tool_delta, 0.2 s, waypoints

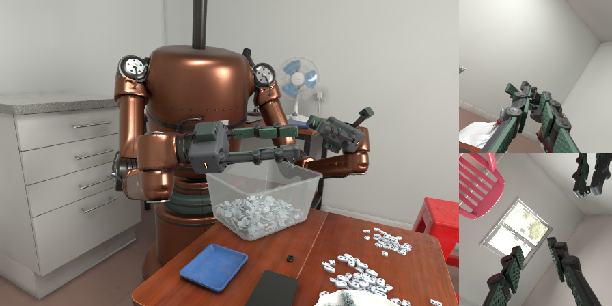R 110 113 530, 97 -14 -18, 8 -54 84, 42. L 208 100 655, -65 -27 -71, -63 -33 70, 17. Camera 1022, 1 25 97, 100 -2 0

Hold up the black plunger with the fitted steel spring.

R515496500507516465500 L501506457481501532493
